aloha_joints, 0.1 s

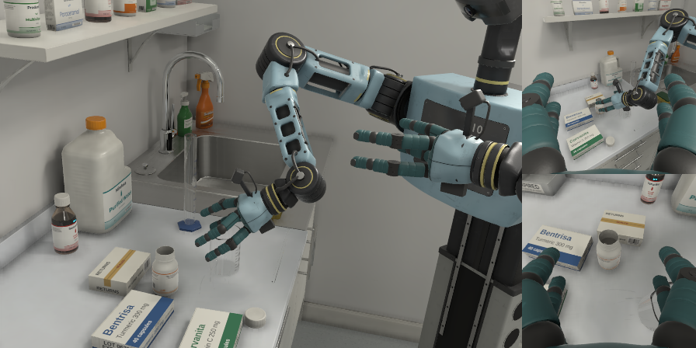R joints 113 28 -136 116 42 -83 -137, 547 -215 141, 72 -43 -54, -52 -86 0, 105, tips 19 -60 132, 19 61 132, -19 61 132, -19 -61 132. L joints 31 40 0 125 -73 64 -117, 436 107 427, 28 -96 -7, -96 -28 -6, 112, tips 19 66 131, 19 -66 131, -19 -66 131, -19 66 131. Torso joints 784. Camera 985 607 666, -51 -76 -39, -84 53 7
[0.538, 0.706, 0.004, 2.180, -1.274, 1.123, -2.039, 1.00, 0.019, 0.066, 0.131, 0.019, -0.066, 0.131, -0.019, -0.066, 0.131, -0.019, 0.066, 0.131, 1.972, 0.485, -2.371, 2.029, 0.739, -1.441, -2.397, 0.94, 0.019, -0.060, 0.132, 0.019, 0.061, 0.132, -0.019, 0.061, 0.132, -0.019, -0.061, 0.132, 0.784]

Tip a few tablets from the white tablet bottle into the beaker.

[0.536, 0.706, 0.004, 2.180, -1.274, 1.122, -2.041, 1.00, 0.019, 0.066, 0.131, 0.019, -0.066, 0.131, -0.019, -0.066, 0.131, -0.019, 0.066, 0.131, 1.914, 0.508, -2.356, 1.966, 0.692, -1.415, -2.433, 0.79, 0.019, -0.050, 0.131, 0.019, 0.051, 0.131, -0.019, 0.051, 0.131, -0.019, -0.051, 0.131, 0.785]
